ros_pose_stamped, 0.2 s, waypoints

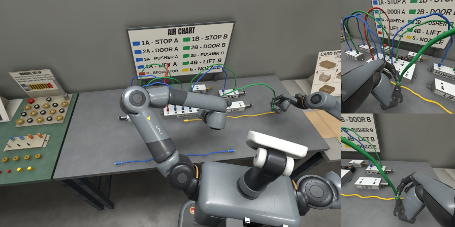R 558 -222 103, -13 54 -83, 99 3 -13, 0, tips 16 34 108, 25 57 109, 6 45 63, -14 43 56. L 466 105 105, 46 -37 -81, -53 -84 8, 1, tips 16 -34 107, 25 -58 109, 6 -45 63, -14 -43 56. Base. Camera -162 186 854, 62 13 -77, 17 -98 -3
right_pose: {position: {x: 0.5577, y: -0.2219, z: 0.1034}, orientation: {x: -0.680, y: -0.674, z: -0.151, w: 0.246}}
right_gripper: {position: 0.0004}
right_thumb: {thumb_x: 0.0158, thumb_y: 0.0342, thumb_z: 0.1076}
right_index: {index_x: 0.0249, index_y: 0.0574, index_z: 0.1092}
right_middle: {middle_x: 0.0056, middle_y: 0.0447, middle_z: 0.0631}
right_ring: {ring_x: -0.0136, ring_y: 0.0430, ring_z: 0.0561}
left_pose: {position: {x: 0.4663, y: 0.1053, z: 0.1046}, orientation: {x: 0.917, y: -0.252, z: 0.283, w: 0.124}}
left_gripper: {position: 0.0007}
left_thumb: {thumb_x: 0.0164, thumb_y: -0.0341, thumb_z: 0.1072}
left_index: {index_x: 0.0249, index_y: -0.0578, index_z: 0.1089}
left_middle: {middle_x: 0.0056, middle_y: -0.0446, middle_z: 0.0632}
left_ring: {ring_x: -0.0136, ring_y: -0.0431, ring_z: 0.0560}
base: {forward: 0.0000, left: 0.0000, turn_left: 0.000}

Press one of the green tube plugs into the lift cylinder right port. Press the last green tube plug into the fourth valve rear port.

right_pose: {position: {x: 0.5574, y: -0.1915, z: 0.1084}, orientation: {x: -0.670, y: -0.656, z: -0.182, w: 0.295}}
right_gripper: {position: 0.0000}
right_thumb: {thumb_x: 0.0222, thumb_y: 0.0579, thumb_z: 0.0935}
right_index: {index_x: 0.0229, index_y: 0.0352, index_z: 0.0921}
right_middle: {middle_x: 0.0056, middle_y: 0.0447, middle_z: 0.0630}
right_ring: {ring_x: -0.0135, ring_y: 0.0432, ring_z: 0.0560}
left_pose: {position: {x: 0.4769, y: 0.1031, z: 0.1106}, orientation: {x: 0.924, y: -0.140, z: 0.331, w: 0.129}}
left_gripper: {position: 0.0004}
left_thumb: {thumb_x: 0.0204, thumb_y: -0.0481, thumb_z: 0.1007}
left_index: {index_x: 0.0239, index_y: -0.0428, index_z: 0.0989}
left_middle: {middle_x: 0.0056, middle_y: -0.0445, middle_z: 0.0631}
left_ring: {ring_x: -0.0133, ring_y: -0.0416, ring_z: 0.0566}
base: {forward: 0.0001, left: 0.0000, turn_left: 0.000}
